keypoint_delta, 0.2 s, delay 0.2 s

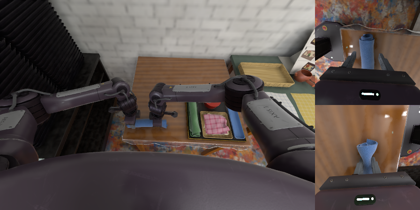R 2 710 281, 0 100 1, -5 1 -100, 22. L -133 676 280, 0 100 -1, 6 0 100, 68. Base. Head 3 60. Camera 1432, 0 87 50, 100 0 0

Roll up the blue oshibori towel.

R500500500500500496500499505 L500530499501500500501501500 B500500500
